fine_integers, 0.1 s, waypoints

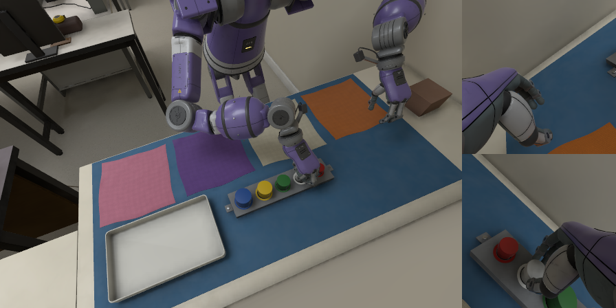R 545 -45 52, 1 1 -100, 97 23 1, 28, tips 16 24 124, 24 68 125, 6 67 125, -10 43 56. L 483 252 122, 2 0 -100, -100 2 -2, 43, tips 15 -18 124, 23 -76 126, 7 -76 125, -10 -40 66. Base. Camera 773 -317 674, -52 13 -84, 37 93 -9
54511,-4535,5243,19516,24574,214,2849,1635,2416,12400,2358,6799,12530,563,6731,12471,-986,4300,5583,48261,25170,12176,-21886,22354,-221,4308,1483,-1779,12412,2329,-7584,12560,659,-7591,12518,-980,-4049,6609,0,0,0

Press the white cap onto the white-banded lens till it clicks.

54485,-4548,4275,19654,24511,110,1391,1939,6316,10699,2068,4686,11809,559,4895,11675,-985,4308,5585,48313,25175,12132,-21890,22358,-213,4225,1497,-1767,12411,2325,-7579,12562,658,-7607,12523,-980,-3976,6557,-23,22,1
